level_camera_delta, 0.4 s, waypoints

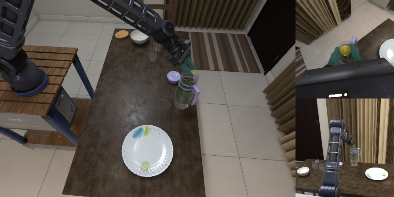R 210 574 547, 64 66 -39, -52 0 -85, 33. Camera 878, 0 83 56, 100 0 0

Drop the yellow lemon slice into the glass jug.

R500506502500500500515
